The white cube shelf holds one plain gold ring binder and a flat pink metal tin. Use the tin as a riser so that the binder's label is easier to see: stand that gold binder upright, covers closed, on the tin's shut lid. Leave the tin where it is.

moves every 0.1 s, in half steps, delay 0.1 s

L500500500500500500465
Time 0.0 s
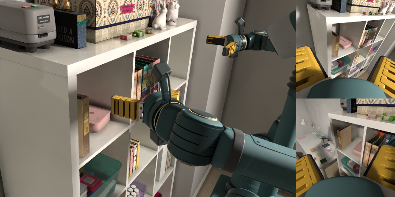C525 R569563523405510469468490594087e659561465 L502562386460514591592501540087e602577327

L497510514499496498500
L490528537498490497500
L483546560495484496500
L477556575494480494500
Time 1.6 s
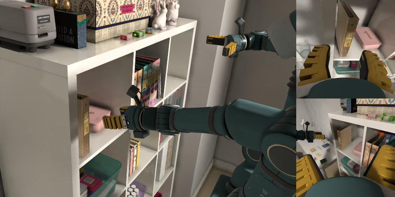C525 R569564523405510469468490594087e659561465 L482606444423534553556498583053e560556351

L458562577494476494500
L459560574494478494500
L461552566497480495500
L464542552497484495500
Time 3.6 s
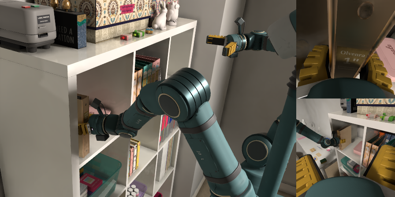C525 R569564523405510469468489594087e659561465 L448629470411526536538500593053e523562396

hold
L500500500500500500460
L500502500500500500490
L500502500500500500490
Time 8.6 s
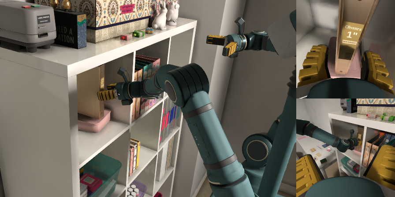C525 R569564523405510469468490594087e659561465 L469617513412533534536500593058e531565421

L560500452488500470500
L557500456488500470500
L553502461490500471500
L544502473491500477500
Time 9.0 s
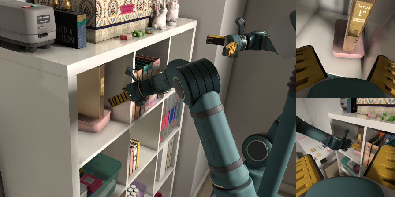C525 R569563523405510469468489594087e659561465 L481617503421553531537500593087e534560411

L527502486493500485500
hold
L500500500
hold
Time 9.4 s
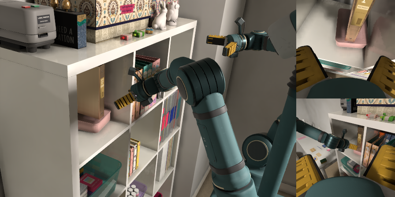C525 R569564523405510469468490594087e659561465 L485618501425559530537500593087e535559409

hold
hold
hold
hold
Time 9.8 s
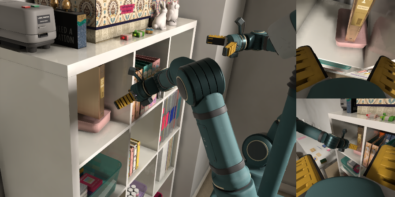C525 R569564523405510469468490594087e659561465 L485617501425559530537500593087e535559409

hold
hold
hold
hold
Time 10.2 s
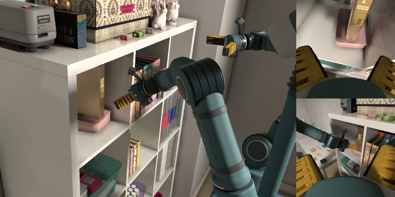C525 R569563523405510469468489594087e659561465 L485617501425559530537500593087e535559409

done
